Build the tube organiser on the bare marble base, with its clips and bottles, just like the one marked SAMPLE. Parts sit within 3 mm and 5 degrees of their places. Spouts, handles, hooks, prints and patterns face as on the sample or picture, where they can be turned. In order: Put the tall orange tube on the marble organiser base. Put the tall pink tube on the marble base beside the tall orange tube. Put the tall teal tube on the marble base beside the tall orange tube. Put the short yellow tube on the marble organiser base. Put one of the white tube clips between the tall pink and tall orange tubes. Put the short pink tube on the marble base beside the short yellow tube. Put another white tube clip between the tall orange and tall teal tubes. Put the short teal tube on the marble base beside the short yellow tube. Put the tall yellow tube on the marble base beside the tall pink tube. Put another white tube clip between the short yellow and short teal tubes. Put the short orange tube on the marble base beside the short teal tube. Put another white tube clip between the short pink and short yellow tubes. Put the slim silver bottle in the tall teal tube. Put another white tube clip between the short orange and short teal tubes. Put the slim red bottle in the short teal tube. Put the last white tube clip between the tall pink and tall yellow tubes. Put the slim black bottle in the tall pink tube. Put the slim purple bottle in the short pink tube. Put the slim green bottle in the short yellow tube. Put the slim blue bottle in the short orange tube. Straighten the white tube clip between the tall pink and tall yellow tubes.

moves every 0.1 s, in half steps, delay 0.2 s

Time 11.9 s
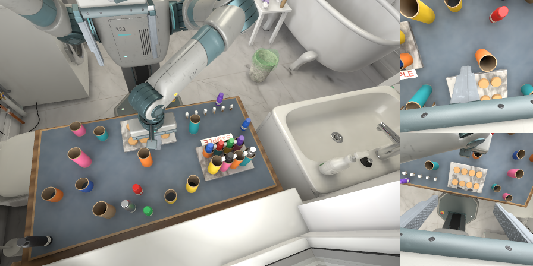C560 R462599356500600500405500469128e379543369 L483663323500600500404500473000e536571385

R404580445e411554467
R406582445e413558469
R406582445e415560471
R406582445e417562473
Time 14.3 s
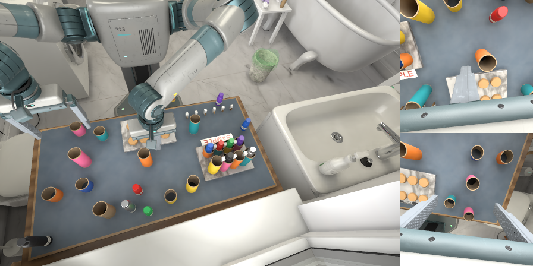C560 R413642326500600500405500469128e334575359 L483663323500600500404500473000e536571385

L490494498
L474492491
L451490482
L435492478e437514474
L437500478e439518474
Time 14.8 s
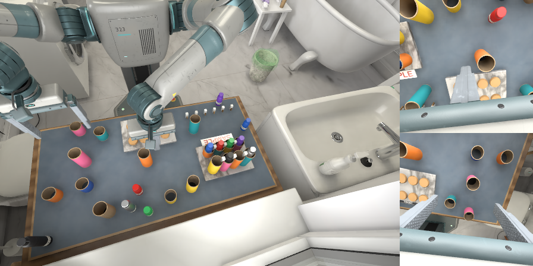C560 R413642326500600500405500469128e334575359 L480662322500600500404500473000e533572384

L453508484e453518478
L474510491e475516485
L490506498
hold
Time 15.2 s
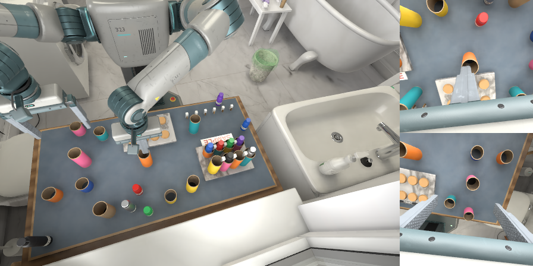C560 R412642326500600500405500469128e335575359 L471663319501600501404501473000e525574381

hold
hold
R498510498500502500460 L500510502
R498524492500502500460 L500522504
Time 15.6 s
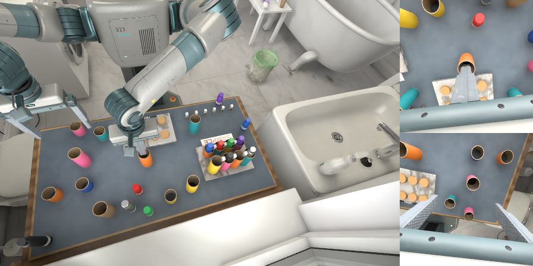C560 R413642326500600500405500469128e335575359 L470663318500600500404500473000e524574380

R497548480500504500460 L500538504
R495570470500504500460e503530478 L500548502
R495584464500504500460e505536474 L500544502
R493588464500504500460e505536474 L502536502
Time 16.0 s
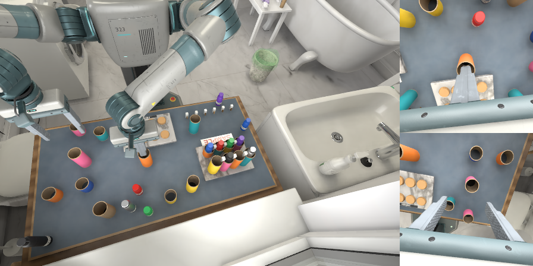C560 R412648323500600501405500470080e334578357 L470668318500600500404500473000e525576379

R495576474498504500460
R497556486498504500460 L502506504500500500517
R500532494
hold
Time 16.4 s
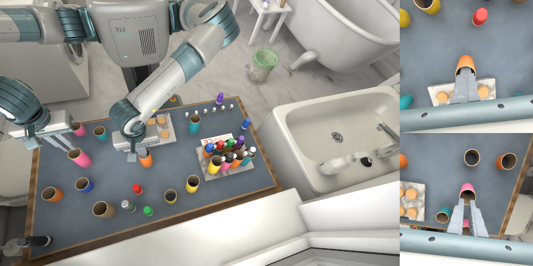C560 R411662318500600501404500472000e335583354 L470673318500600500404500473000e525578378

hold
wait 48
L502496502
L502488502
L502476504
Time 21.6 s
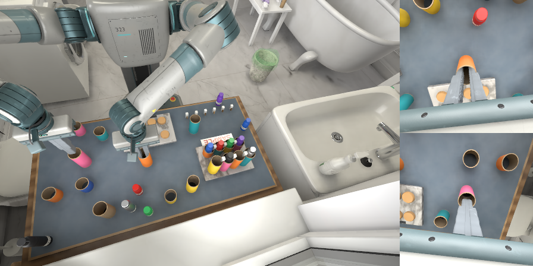C560 R411664317500600500404500473000e335584353 L470673318500600501404500473013e525578378

L504460512
L505450526e509468520
L510448552e521454533
L513454577e532446543
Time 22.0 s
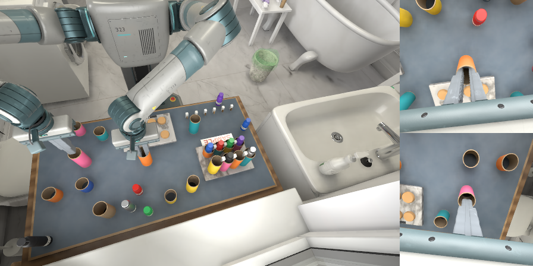C560 R411664317500600500404500473000e335584353 L470668320500600500404500473013e526576380

L518468601e544444550
L520482611e548448552
L520498607e544458546
L519508593
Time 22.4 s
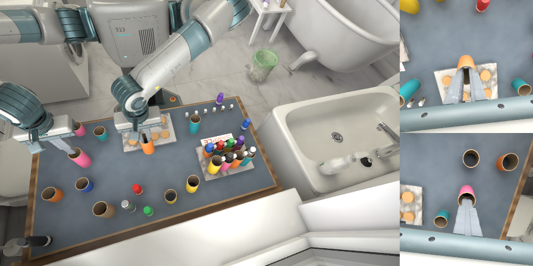C560 R411664317500600500404500473000e335584353 L472663333500600500404500473013e531566388

L514516569
L508516546
L505514526
hold
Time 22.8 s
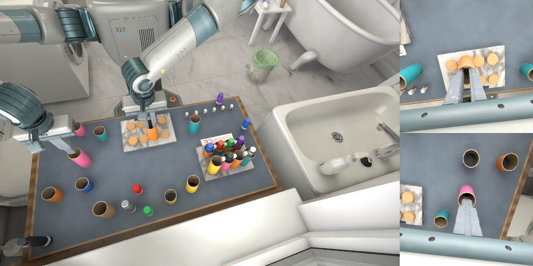C560 R411664317500600500404500473000e335584353 L475665345500600500404500473013e536562393

hold
hold
hold
hold
R500508502 L500500500
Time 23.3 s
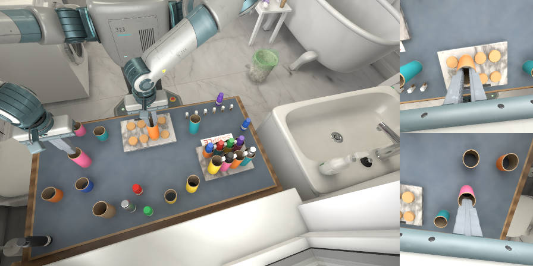C560 R411664317500600500404500473000e335584353 L475666347500600501404500473013e537562393

R500520500 L500502500
R500538500 L500506498
R500548500 L502508500
R502546502 L502514500
R500534504 L502516502
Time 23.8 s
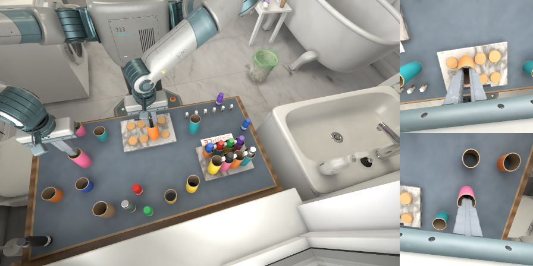C560 R411669317500600500404500473000e335587352 L475667346500600501404500473013e536563392

R502518504 L502520502
R500506502500500500517 L500520502
L502518502
hold
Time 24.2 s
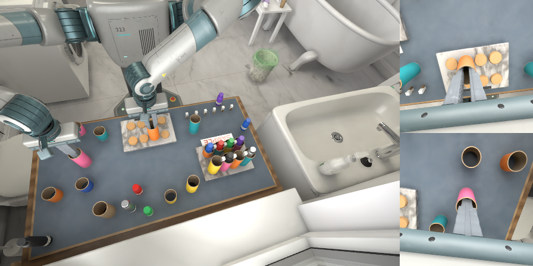C560 R411673317500600500404500473012e335589351 L475669346500600500404500473013e537564391

L502508502
R502496502 L500502502
R502486502
R506472504
R518458511
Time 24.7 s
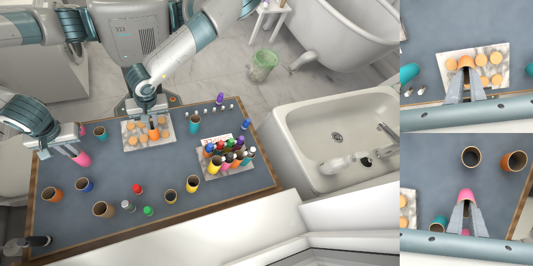C560 R411673317500600500404500473012e335589351 L475670346500600501404500473013e537564391

R533450517
R539456521
R539466519
R525482515
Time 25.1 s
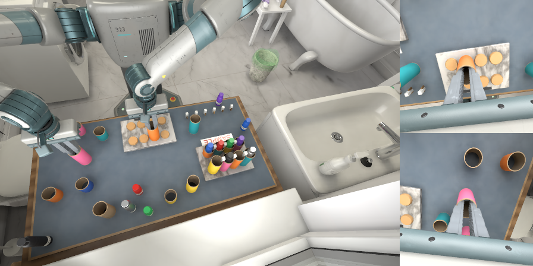C560 R414667318500600500404500473012e337586351 L475670346500600501404501473013e536564391

hold
hold
hold
R502498502
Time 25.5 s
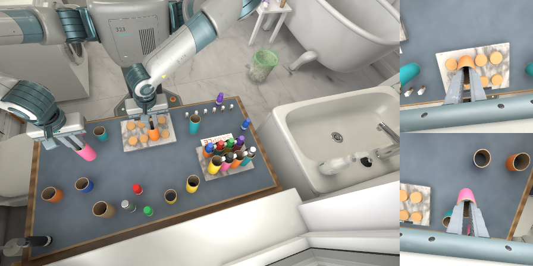C560 R418664321500600500404500473012e339584351 L475670346500600501404501473013e536564391

hold
L500502504498500502494
L500502504498500502494
L500502502
L502498502500500500495
hold
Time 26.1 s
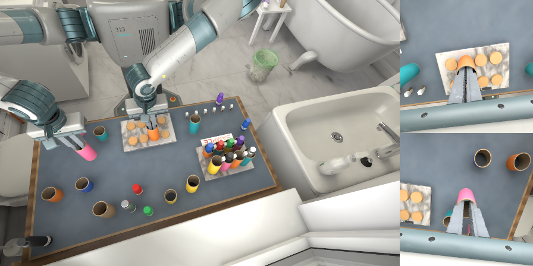C560 R418664320500600500404500473012e339584351 L475670346500600500404500473004e537564391

hold
L502490502
L502476502e498490506
R506496504 L502458502e499482514
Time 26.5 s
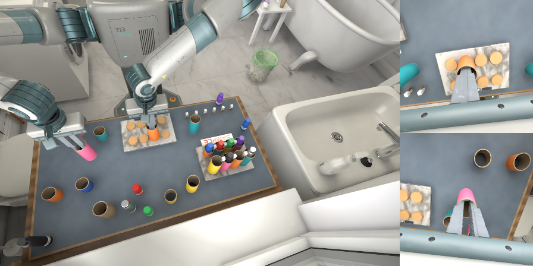C560 R418664320500600500404500473012e339584351 L475670346500600500404500473000e537564391

R516494511 L504442504
R533492519 L512438506
R553488528 L526442511
R577486537e563472480 L547452516
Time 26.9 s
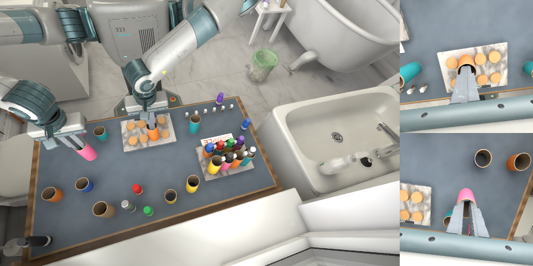C560 R419664321500600500404500473012e341583350 L475664346500600500404500473000e537561394

R596482545e583464477 L575460523
R610482554e595460477 L603472532
R620484558e607464476 L625482539
R622490560e613468478 L637496543
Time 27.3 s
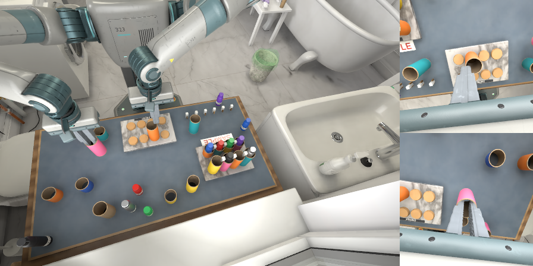C560 R431662327500600500404500473012e352578347 L483656349500600500404500473000e546558401

R622496560e617474480 L637510543
R612504556e611480482 L625524541
R598514550e601490484 L603532534
R575522539 L575538525
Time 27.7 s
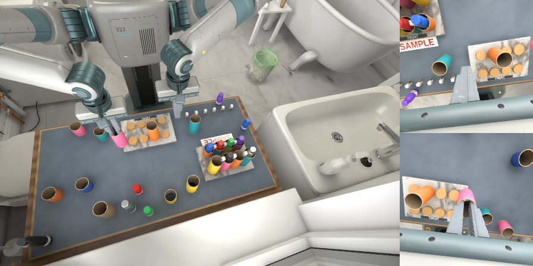C560 R450661336499600500404499473012e371572344 L504656355499600500404499473000e564560412

R547528526 L547540516
R523524515 L524532509e524528497
R508516506 Le514522495
hold
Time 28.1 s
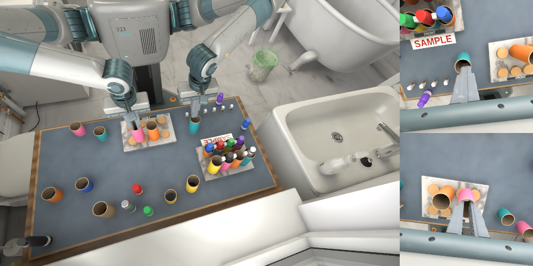C560 R462664342499600500404499473012e381572342 L517662359499600500404499473000e572564416

hold
hold
hold
hold
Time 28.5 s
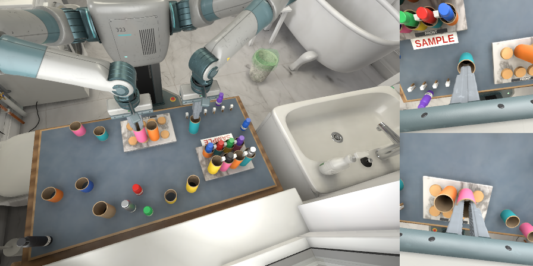C560 R463666342500600500404500473012e382573342 L517664359500600500404500473000e573566416

hold
hold
R496500502
L498500502
hold
R498498500
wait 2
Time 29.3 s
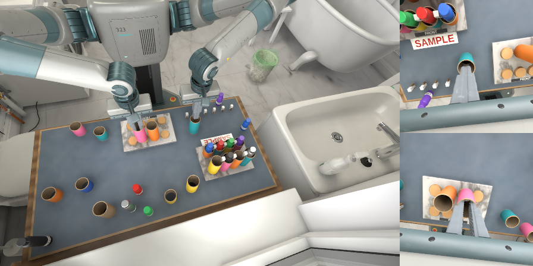C560 R463666342500600500404500473012e381573342 L517664359500600500404500473000e573566416

R500498502
R502500504
R508502508
R512504510
R510506510
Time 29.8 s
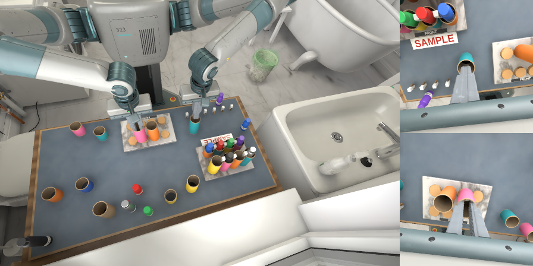C560 R463666342500600500404500473012e382573342 L517664359500600500404500473000e573566416

R506510506
R502514504
R500520502
R498524502
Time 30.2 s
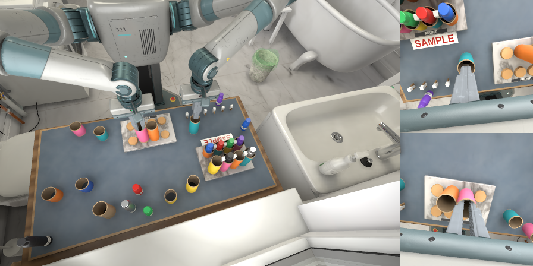C560 R464668343500600500404500473012e383574341 L517664359500600500404500473000e573566416

R498524502e508510492
hold
R500512502 L500504498
R498506502 L500514496
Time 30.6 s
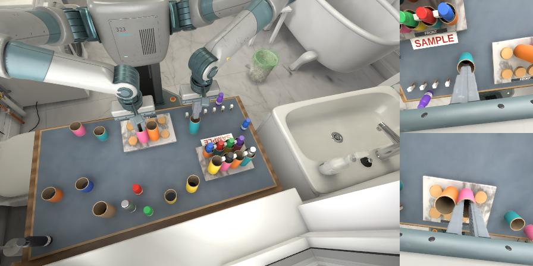C560 R464670343500600500404500473012e384574341 L517664359500600500404500473000e573566416

R498502502500500500494 L500528496
R498502502500500500494 L498542498
R500498502500500500495 L498546500e511538476
L498538502e517542479
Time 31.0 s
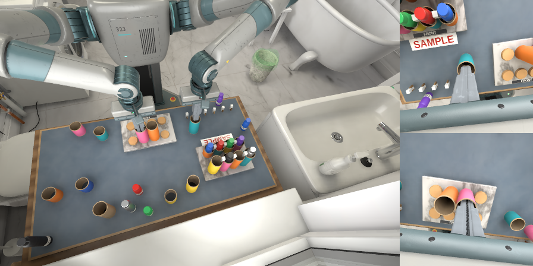C560 R464671343500600500404500473003e384574341 L517668358500600500404500473000e573567414

R500488502 L500524502e517538485
R500476502 L500512502
R500460502 L498504502500500500517
R498446502500502498500
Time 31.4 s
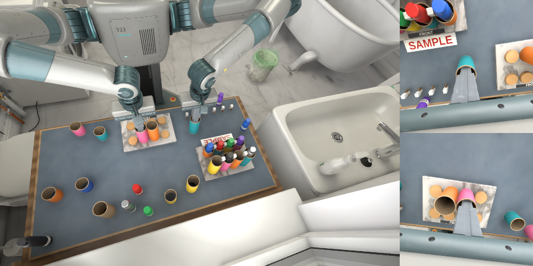C560 R464669343499600500404500473000e384574341 L517673358500600500404500473000e575573411

R502444494e494480512
R509450480500504500500
R519464461500504500500 L500492502
R532476439500506500500 L500482502
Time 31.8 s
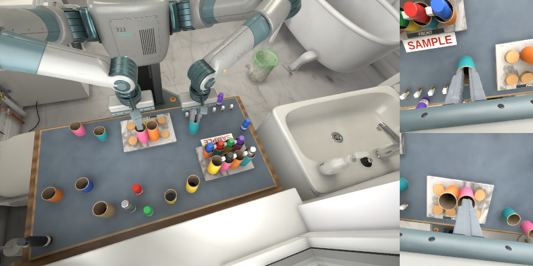C560 R465661342500600500403500474000e383571343 L517673358500600501404500473012e575573411

R545488416500506500500e549522484 L492464500
R556498394500506500500e565532478 L478446495
R562508380500506500500e577540477 L454438488
R567518374498506500500 L425438481
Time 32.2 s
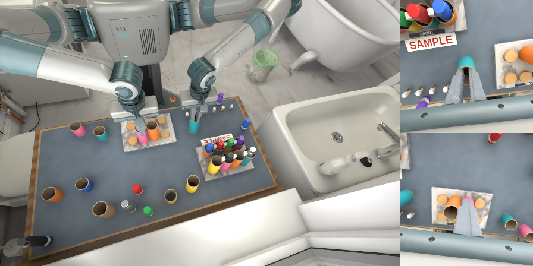C560 R471658330500600501403500477000e389573341 L516669358500600501404500473012e574571412

R567524372498506500500 L399450474
R567530372498506500500 L381466470e408476439
R567538374498506498500 L383488472e408486435
R566544376496506498500 L397510476e418498439
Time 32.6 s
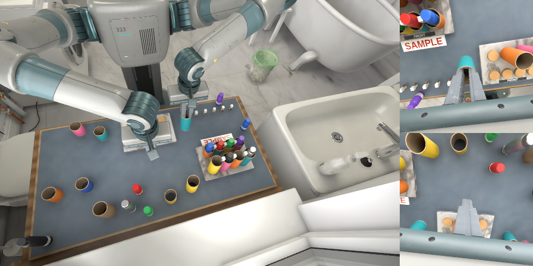C560 R482661310499600501402500480000e403582337 L503660354500600501404500473012e564566406

R560550388496506500500 L423526483e440510448
R551552404496506500500 L452534490
R539550427496506500500 L476528495
R526544451
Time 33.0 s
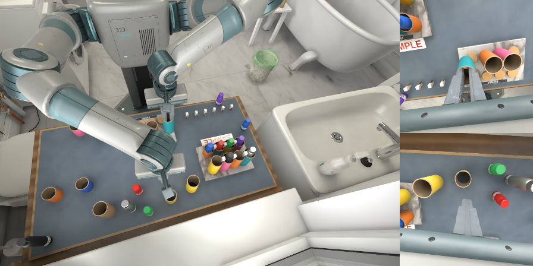C560 R492669291500600502401500484000e421594336 L489663350500600501404501473012e552565398

R513534472
R504518488498502500500 L498500502
R500508498
hold
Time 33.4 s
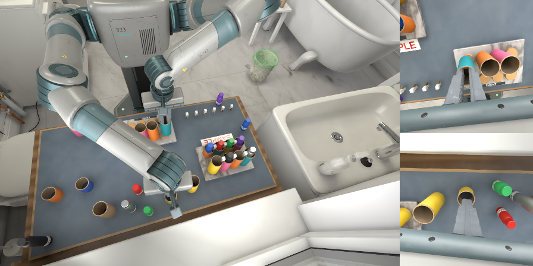C560 R496675284500600501401500485000e428602336 L487665350500600501404500473012e551566396

hold
hold
L494502498
R500498502 L488504494
R500508502 L488508494
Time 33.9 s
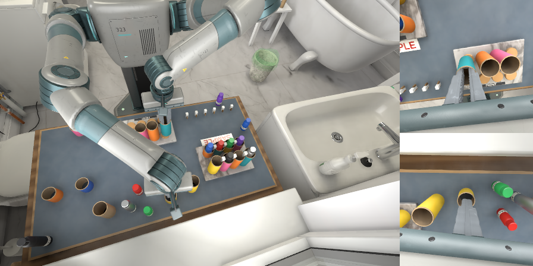C560 R496676284500600500401500486000e428602336 L487665350500600501404500473012e551567396

R500520500 L490508496
R500538500 L496512500
R500546502 L498518500
R500544502 L500524502
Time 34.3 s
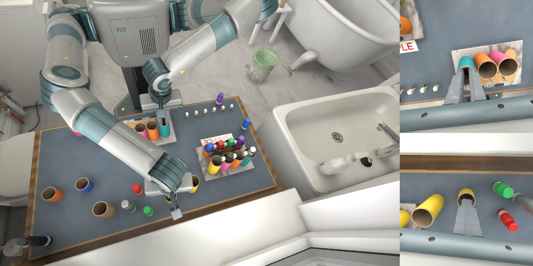C560 R496678284500600500401500486000e428604336 L486667349500600501404500473012e550567395

R498534502 L498526502
R498518502 L498522502
R500508502500500500517
L500508502
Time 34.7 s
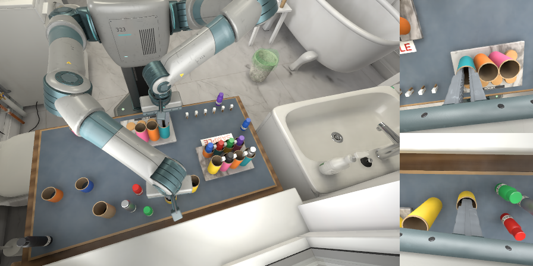C560 R496684284500600500401500486000e428607335 L486670349500600500404500473011e550569394

L500504502
L500502502
hold
hold
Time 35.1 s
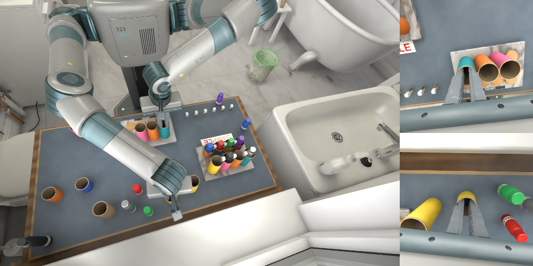C560 R496685284500600501401500486012e429608335 L486670349500600500404500473012e550569394

L498502502500500500494
L498502502500500500494
hold
L500498502500500500495
R498492502
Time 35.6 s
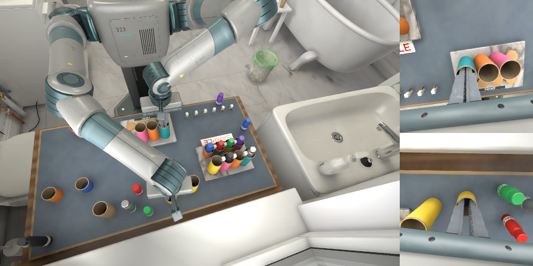C560 R496685284500600501401500486012e429607335 L486670349500600500404500473002e550569393

R498480502
R498458502 L500490502
R498430502 L498478502e498490506
R498410506 L500460502
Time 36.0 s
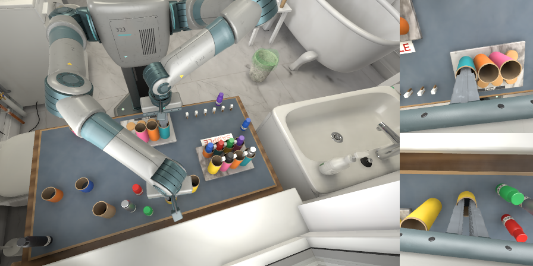C560 R496684284500600501401500486012e429606335 L486670349500600500404500473000e550569394

R496402510 L500448504
R489408530e484442513 L508446508
R482416555 L520454513
R471426585 L537466525500500500520
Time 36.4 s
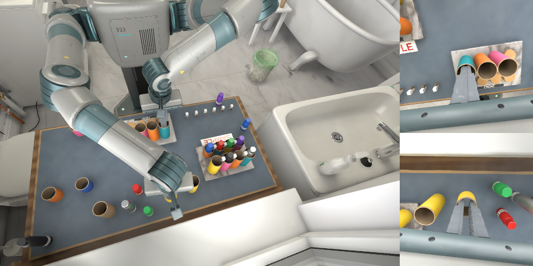C560 R496670285500600500401500486012e428599337 L486664349500600500404500473000e550566396

R464434609 L559478538
R459442625 L582490551e572498557
R457448635 L604500562e588504569
R455454638 L616510570e597512580
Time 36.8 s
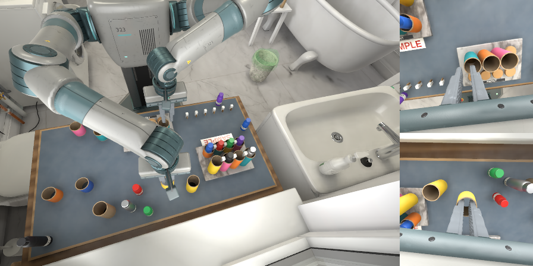C560 R492659297500600500401500486012e415584338 L492659353500600500404500473020e558564403

R455460638e427434525 L621516574e605522586
R453466640e433438528 L623524574e603532590
R453472640e441444530 L623528574e601538594
R453478642e445450528 L623532574e599550596
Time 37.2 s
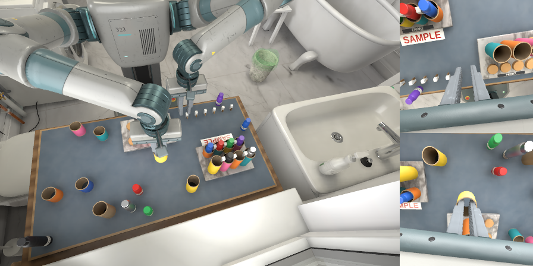C560 R485652319500600499401500486012e402572342 L511661364499600500404499473020e575566418

R453484642502500500500e453456528 L621536574e605576596
R455494642e459460527 L617542572e601588598
R455508638e467466525 L615548572e596604600
R460526623e479476519 L608550566e583604595
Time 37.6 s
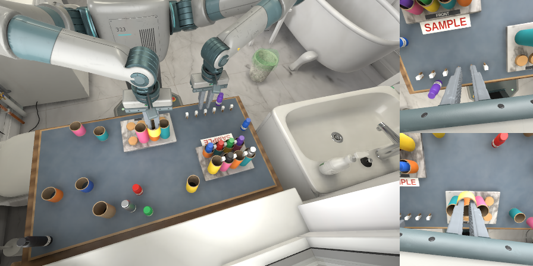C560 R478648341500600499401500486012e393564348 L531666375499600500404499473020e592577434

R466544601e494490508 L592552557
R475568571e508508494 L571548543
R484592541e521526479 L545544528
R491608520e531540469 L523532515e517538517
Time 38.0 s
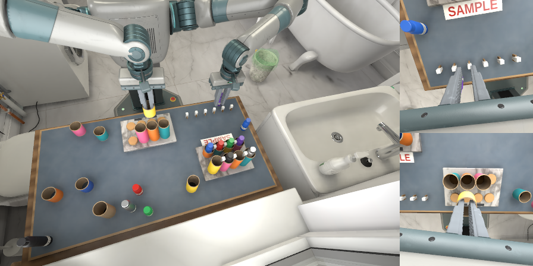C560 R472653360500600499401500486012e391560350 L548674386499600500404499473020e604592450

R496610508e535548465 L510518508e510526502
R498596504e533544469
R498574502e527536477 L500500502
R496548502
